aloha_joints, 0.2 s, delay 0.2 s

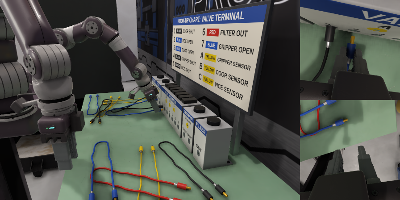R joints 52 5 24 116 0 35 -42, 249 -432 164, 0 0 -100, -18 -98 0, 30. L joints -16 54 7 83 -24 16 37, 603 58 48, 39 0 -92, -2 -100 -1, 15. Torso joints 735. Base. Camera 345 -841 448, 23 91 -35, 97 -25 -1
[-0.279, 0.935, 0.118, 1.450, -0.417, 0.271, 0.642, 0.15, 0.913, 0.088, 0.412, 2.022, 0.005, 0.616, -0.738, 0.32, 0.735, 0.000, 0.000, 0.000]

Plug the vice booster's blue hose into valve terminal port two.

[-0.273, 0.963, 0.093, 1.413, -0.367, 0.301, 0.584, 0.00, 0.913, 0.088, 0.412, 2.022, 0.005, 0.616, -0.739, 0.32, 0.735, 0.000, 0.000, 0.000]
